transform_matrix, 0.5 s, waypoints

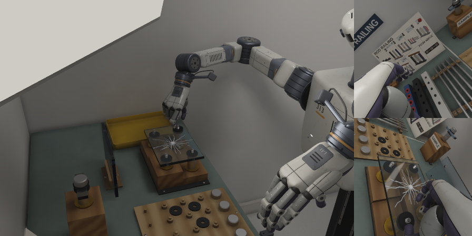R 462 -359 931, 0 0 -100, 68 74 0, 31, tips 16 15 107, 16 78 107, 6 43 74, -10 40 66, -21 39 60. L 459 305 1137, 0 0 -100, -100 0 0, 96, tips 15 12 123, 21 -106 124, 4 -106 125, -13 -107 122, -28 -104 102. Base. Camera 798 692 1596, -26 -83 -50, -96 30 0
right matrix: -0.735 0.678 0.002 0.462 0.678 0.735 -0.001 -0.359 -0.002 0.000 -1.000 0.931; gripper: 0.031; thumb: 0.016 0.015 0.107; index: 0.016 0.078 0.107; middle: 0.006 0.043 0.074; ring: -0.010 0.040 0.066; little: -0.021 0.039 0.060
left matrix: 0.000 -1.000 0.000 0.459 -1.000 0.000 -0.001 0.305 0.001 0.000 -1.000 1.137; gripper: 0.096; thumb: 0.015 0.012 0.123; index: 0.021 -0.106 0.124; middle: 0.004 -0.106 0.125; ring: -0.013 -0.107 0.122; little: -0.028 -0.104 0.102
base: 0.000 0.000 0.000

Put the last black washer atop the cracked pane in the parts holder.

right matrix: -0.723 0.691 0.003 0.462 0.691 0.723 0.000 -0.369 -0.002 0.002 -1.000 0.920; index: 0.015 0.078 0.107; little: -0.021 0.039 0.059
left matrix: 0.000 -1.000 0.000 0.460 -1.000 0.000 -0.001 0.306 0.001 0.000 -1.000 1.137
